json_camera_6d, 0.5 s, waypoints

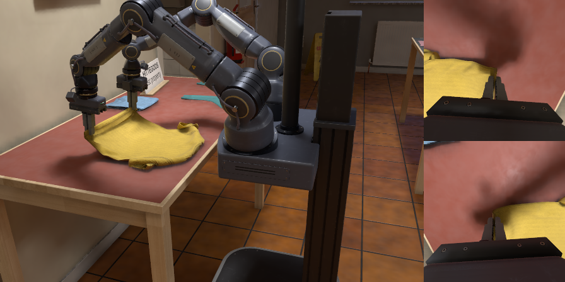R -313 -137 1573, -5 91 41, 94 18 -29, 4. L -408 -35 1330, -6 91 41, -94 -19 29, 5. Base. Camera 1364, -2 -92 -38
{"right": {"position": [-0.313, -0.137, 1.573], "rotation": [0.337, -0.370, 0.866, 0.940, 0.185, -0.287], "gripper": 0.004}, "left": {"position": [-0.408, -0.035, 1.330], "rotation": [-0.338, 0.370, -0.865, -0.939, -0.188, 0.286], "gripper": 0.005}, "base": [0.000, 0.000, 0.000]}

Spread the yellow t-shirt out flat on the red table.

{"right": {"position": [-0.336, -0.114, 1.591], "rotation": [0.337, -0.369, 0.866, 0.941, 0.118, -0.316], "gripper": 0.006}, "left": {"position": [-0.431, -0.011, 1.349], "rotation": [-0.338, 0.371, -0.865, -0.941, -0.121, 0.316], "gripper": 0.006}, "base": [0.000, 0.000, 0.000]}
